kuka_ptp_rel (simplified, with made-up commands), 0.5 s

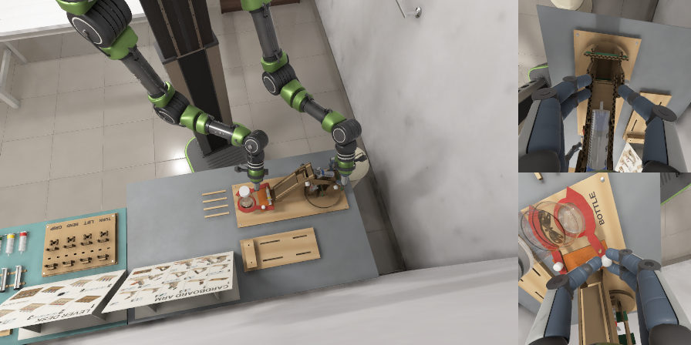R joints -39 10 86 -36 -80 -109, 493 39 934, 1 5 -100, -87 50 1, 4, tips 0 -11 145, 12 10 147, -12 10 147. L joints 14 18 87 19 -70 151, 626 321 1003, -1 0 -100, 97 -24 -1, 38, tips 0 28 145, 12 -27 147, -12 -27 147. Torso joints 780. Base. Camera 879 -124 2096, -34 15 -93, 43 90 -1

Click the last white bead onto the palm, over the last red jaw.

R: PTP_REL {A1 0.11, A2 0.23, A3 -0.15, A4 -0.09, A5 0.13, A6 -0.34}
R: GRIP(0.0)
L: PTP_REL {A1 0.02, A2 -0.06, A3 0.12, A4 0.01, A5 -0.04, A6 0.00}
L: GRIP(38.7)
